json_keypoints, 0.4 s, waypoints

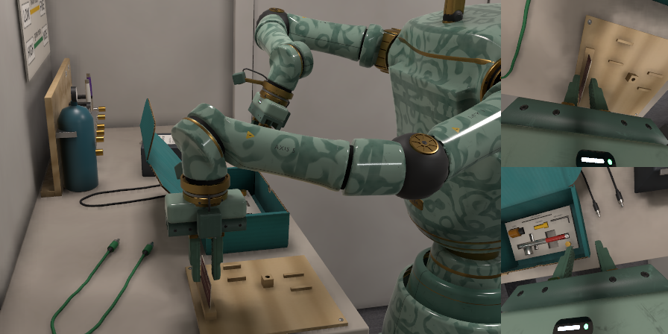R 524 -92 107, 43 1 -91, 0 -100 -1, 40. L 676 292 53, 0 0 -100, -100 0 0, 19. Base. Camera 786 1007 483, -22 -91 -34, -97 23 2
{"right": {"points": [472.6, -92.5, 215.5, 523.6, -61.7, 107.1, 523.7, -121.4, 106.6]}, "left": {"points": [676.3, 291.7, 172.8, 657.1, 291.9, 52.7, 695.8, 291.9, 52.8]}, "base": [0.0, 0.0, 0.000]}

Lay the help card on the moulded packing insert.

{"right": {"points": [472.7, -92.4, 215.5, 523.6, -61.6, 107.1, 523.5, -121.3, 106.6]}, "left": {"points": [677.0, 291.8, 173.0, 667.1, 292.1, 53.0, 687.1, 291.9, 53.0]}, "base": [0.0, -0.1, 0.000]}
